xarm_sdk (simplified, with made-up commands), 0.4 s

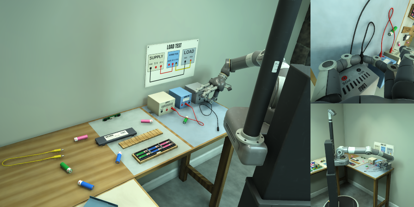R 689 104 44, -37 52 -77, -45 63 64, 4, tips 0 -16 159, 30 109 169, 0 11 161, -30 109 169. Base. Camera -712 508 753, 88 -5 -47, -2 -100 6
arm.set_servo_cartesian([689.4, 103.7, 43.7, 140.4, 0.1, -144.3])
arm.set_gripper_position(22)
arm.move_thumb(0.0, -16.1, 158.5)
arm.move_index(30.3, 108.9, 168.9)
arm.move_middle(0.0, 11.1, 160.7)
arm.move_ring(-30.3, 109.0, 168.7)
base.move(0.0, 0.0, 0.0)

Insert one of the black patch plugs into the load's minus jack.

arm.set_servo_cartesian([696.7, 109.3, 37.0, 140.5, 0.1, -144.4])
arm.set_gripper_position(0)
arm.move_thumb(0.0, -13.2, 157.2)
arm.move_middle(0.0, 7.0, 158.6)
arm.move_ring(-30.3, 109.1, 168.7)
base.move(0.2, 0.0, 0.0)
